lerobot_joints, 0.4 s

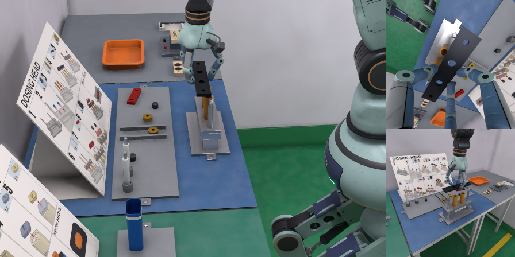R joints 9 5 109 2 55 -13, 405 -65 174, 2 0 -100, 100 5 2, 36, tips 0 -36 147, 18 11 145, -18 11 145. Torso joints 202. Camera 457 1102 811, -3 -82 -56, -100 3 1
{"j1.pos": 9.2, "j2.pos": 5.1, "j3.pos": 109.0, "j4.pos": 1.9, "j5.pos": 54.6, "j6.pos": -13.2, "grip.pos": 25, "thumb_x.pos": 0.0, "thumb_y.pos": -36.1, "thumb_z.pos": 146.8, "index_x.pos": 17.9, "index_y.pos": 11.2, "index_z.pos": 145.0, "middle_x.pos": -17.8, "middle_y.pos": 10.8, "middle_z.pos": 145.5, "t1.pos": 201.7}

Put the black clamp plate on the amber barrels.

{"j1.pos": 9.6, "j2.pos": 3.2, "j3.pos": 112.9, "j4.pos": 1.9, "j5.pos": 53.1, "j6.pos": -13.6, "grip.pos": 14, "thumb_x.pos": 0.0, "thumb_y.pos": -23.8, "thumb_z.pos": 143.7, "index_x.pos": 17.7, "index_y.pos": 4.4, "index_z.pos": 143.7, "middle_x.pos": -17.2, "middle_y.pos": 3.2, "middle_z.pos": 143.9, "t1.pos": 201.7}
